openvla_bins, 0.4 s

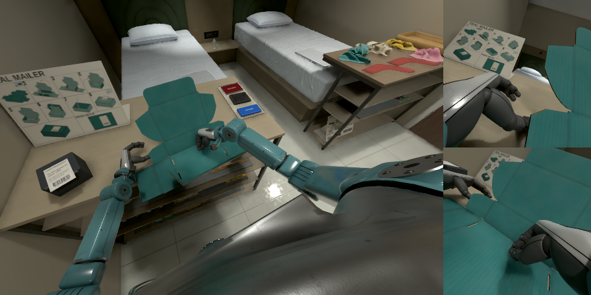R -96 3 680, -33 67 67, -65 -67 36, 0, tips 14 48 122, 21 51 126, 4 45 120. L -336 8 660, 46 -37 80, 79 58 -19, 50, tips 15 -14 124, 21 -79 125, 4 -79 125. Base. Head -27 53. Camera 563, 0 -60 -80

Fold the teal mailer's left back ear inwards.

128 128 128 128 128 128 0 128 128 128 128 128 128 128 128 128 155 136 99 120 157 122 134 128 128 128 128 128 128 128 128 128 128 128 128 128 128
